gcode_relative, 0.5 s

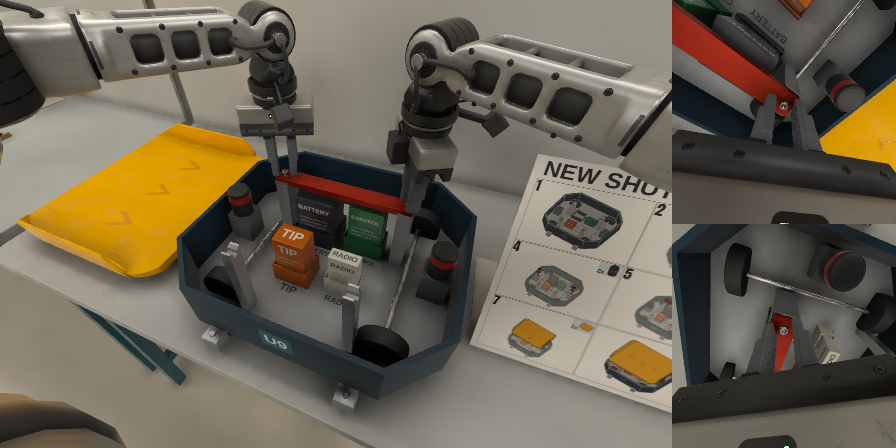R 505 44 171, 0 -1 -100, -89 -45 1, 20. L 514 269 172, 0 0 -100, -38 92 0, 20. Base. Head 20 45. Camera 116 28 486, 67 24 -71, 34 -94 0

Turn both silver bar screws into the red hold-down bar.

T1 G91 G1 X-0.3 Y0.3 Z-0.6 A0.5 B0.1 C62.8 S19.6
T2 G91 G1 X0.5 Y0.4 Z-0.3 A0.1 B-0.1 C62.8 S19.5
